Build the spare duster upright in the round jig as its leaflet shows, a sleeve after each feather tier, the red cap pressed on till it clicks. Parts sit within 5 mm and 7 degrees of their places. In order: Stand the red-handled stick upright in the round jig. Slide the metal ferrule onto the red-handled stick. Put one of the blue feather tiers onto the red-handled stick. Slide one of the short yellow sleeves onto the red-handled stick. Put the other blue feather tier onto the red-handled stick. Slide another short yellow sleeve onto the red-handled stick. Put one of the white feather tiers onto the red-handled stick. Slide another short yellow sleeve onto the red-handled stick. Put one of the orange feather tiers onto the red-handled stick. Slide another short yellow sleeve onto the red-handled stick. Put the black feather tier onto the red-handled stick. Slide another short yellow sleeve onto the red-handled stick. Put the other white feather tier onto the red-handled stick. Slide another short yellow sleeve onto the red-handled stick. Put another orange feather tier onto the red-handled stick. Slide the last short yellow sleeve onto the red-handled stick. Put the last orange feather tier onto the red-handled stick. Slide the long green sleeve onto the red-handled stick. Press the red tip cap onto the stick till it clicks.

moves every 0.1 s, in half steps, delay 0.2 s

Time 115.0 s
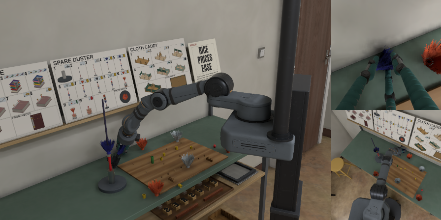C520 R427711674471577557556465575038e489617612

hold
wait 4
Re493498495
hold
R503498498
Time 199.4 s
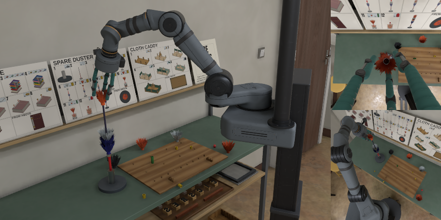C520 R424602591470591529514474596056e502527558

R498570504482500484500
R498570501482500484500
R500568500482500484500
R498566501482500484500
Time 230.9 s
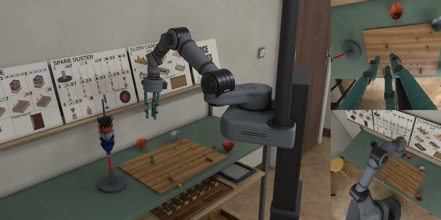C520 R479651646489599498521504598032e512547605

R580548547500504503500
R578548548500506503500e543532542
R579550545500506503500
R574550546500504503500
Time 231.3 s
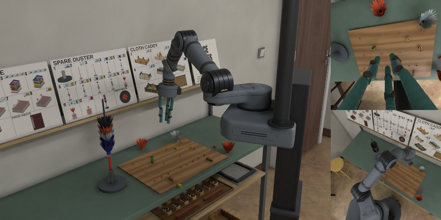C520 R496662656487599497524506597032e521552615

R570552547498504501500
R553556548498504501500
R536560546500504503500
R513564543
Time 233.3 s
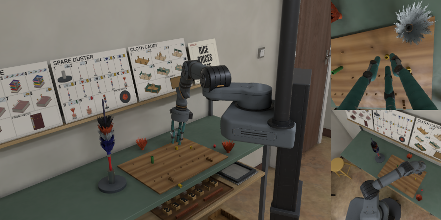C520 R506707678485599496529508596032e527592640

R497520500
hold
hold
R500500500
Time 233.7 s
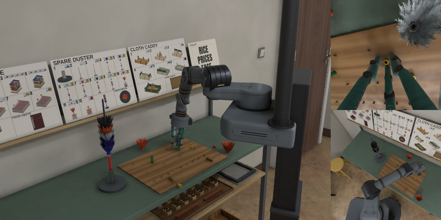C520 R506713678485599497529508595032e527597640

R500500500500500500481
hold
hold
hold
hold
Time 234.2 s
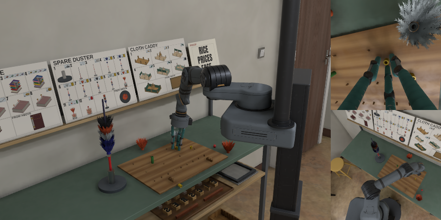C520 R506713678485599497529507595023e527597640

hold
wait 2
R500492500
R503482500
R506458501e502468493
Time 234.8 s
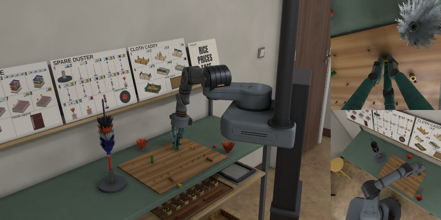C520 R506713678485599497529507595014e527597640

R509436498
R509418493
R507410479
R500410464
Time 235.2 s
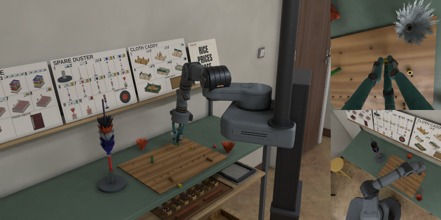C520 R507702677484599498529507596014e528585638

R494416451
R488422436
R483424427498502497500
R482424422
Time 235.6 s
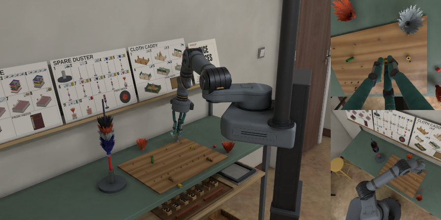C520 R507683669484599498529506596014e528567627

R482426422
R479428425
R475428426
R468428431e490444426
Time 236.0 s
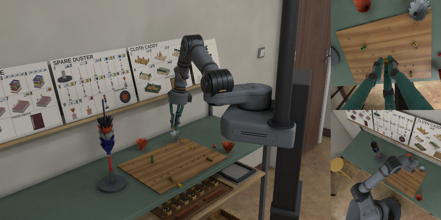C520 R503667653485599498530506595014e526550612

R462428433499500498500
R456428435
R450428440
R444428448498502497500
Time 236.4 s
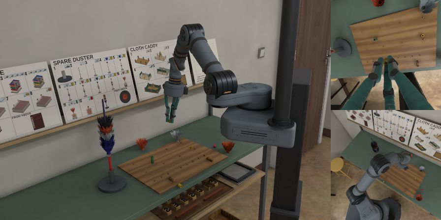C520 R496651638485599499530506595014e524538596

R439430449
R435430450
R435430450
R433430451
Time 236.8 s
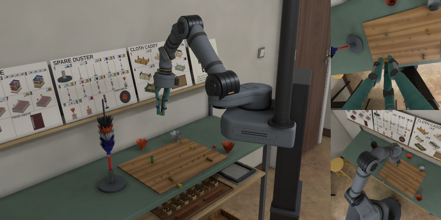C520 R484635626486599498531506595014e521530584

R434432452
R434430452
R434430452
R434430452500500500500
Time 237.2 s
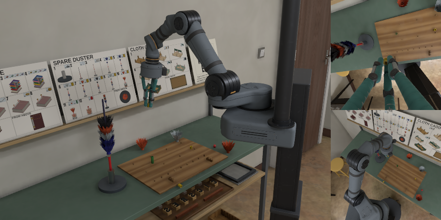C520 R470620615487599498531506595014e517526575

R433432451
R433438454
R431446458
R429458462
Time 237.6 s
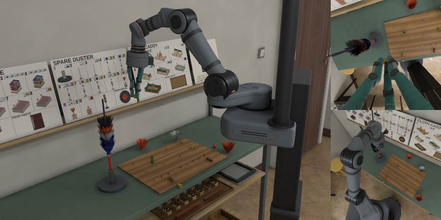C520 R456604604487599499531505595014e512525570

R424470465498502501500
R424484471
R426494477
R432500482
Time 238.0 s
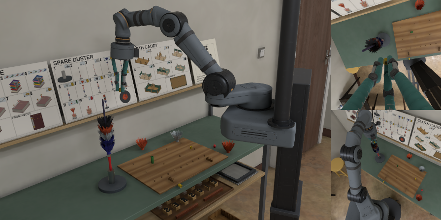C520 R440596596487599499532506594014e501531572

R446502486
R464502490
R479500496
R490500497
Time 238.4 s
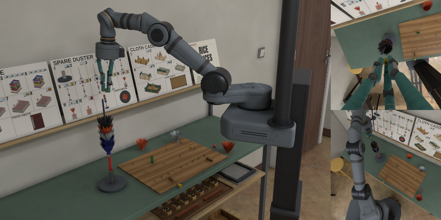C520 R428595592487599498532506594014e490539575

hold
hold
hold
hold
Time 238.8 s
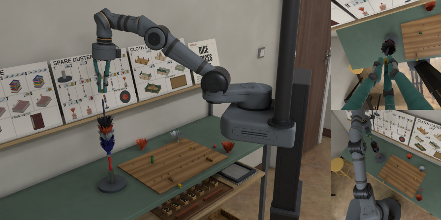C520 R426595591487599498532506594014e489540576

hold
R498498501
hold
R498500501
hold
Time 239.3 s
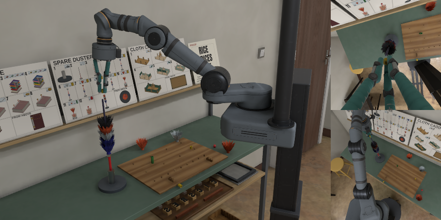C520 R426595592486599498532506595014e489540576

hold
R500500500
R498504501
R498508501502500499500
R496512501
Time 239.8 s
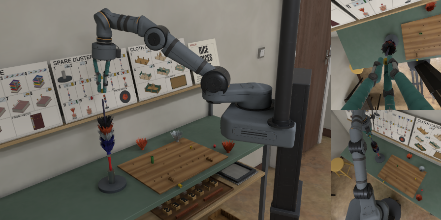C520 R426595592486599498532506595014e489541576

R494512499
R496510501
R497510502502500499500
R497510502
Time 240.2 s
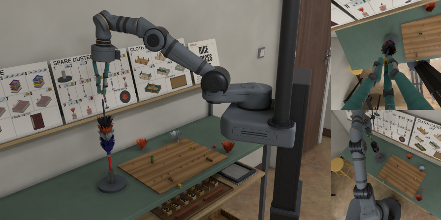C520 R425598592487599499532505595014e488542576

R496510501
R497510500
R500512500
R501510502
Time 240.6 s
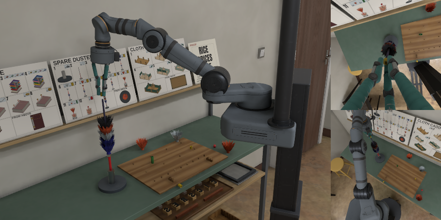C520 R424600592488599499532505595014e487543576

R502508499
R500506500
R500506500
R500506500
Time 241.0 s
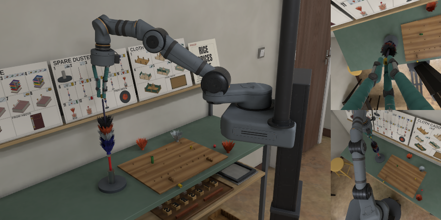C520 R424602592488599499532505595014e488543575

R500504500
R500504500
R500506500
R500508500
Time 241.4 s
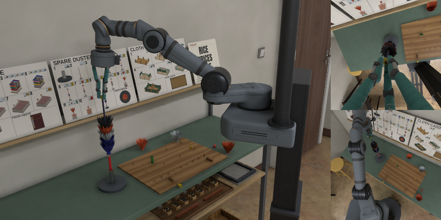C520 R424603592488599499532505595014e488543574

R500508500
R500510500
R500510500
R500506500
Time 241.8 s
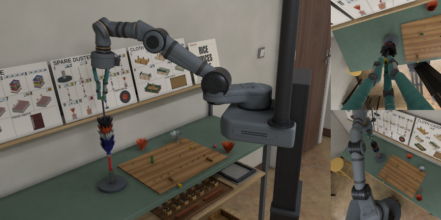C520 R424605592488599499532505595014e488543574

hold
hold
R500504500502500499500
R500512500500500497500
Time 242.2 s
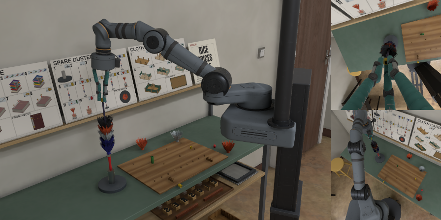C520 R424606592488599499532505595014e488543574

R499524498499500496500
R498536501499500493500
R498548501498500491500
R498558501498500494500
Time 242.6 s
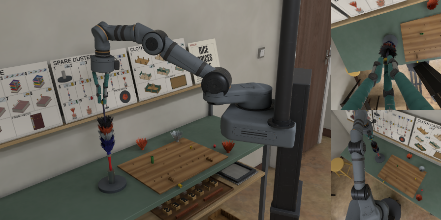C520 R424611592491600499532503595014e486546574

R497564500498500494500
R499564498e485540497
R500554500500500497500e489530496
R500544500500500497500e493522498
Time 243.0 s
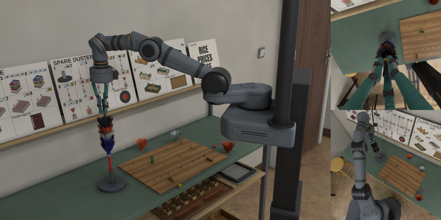C520 R424624592496600498532503595014e482554575

R500528500
R498516501500500500517
R500508500
hold
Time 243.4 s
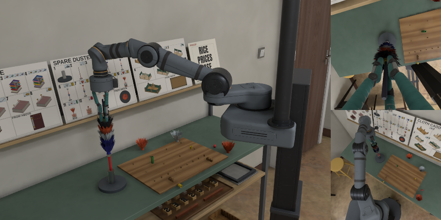C520 R424631592498600498533503595016e481557575

hold
hold
hold
hold
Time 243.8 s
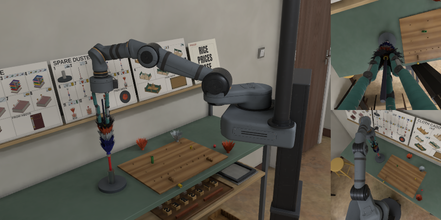C520 R424631592498600498532503595031e481558575

hold
R500490500
R501478502
R503464508
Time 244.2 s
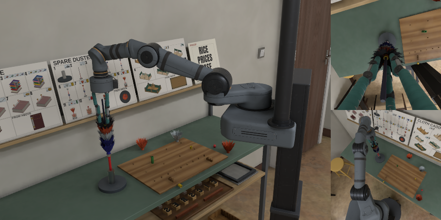C520 R424631592498600498532503595031e481557575

R506456518
R513460543
R523474568
R536492581
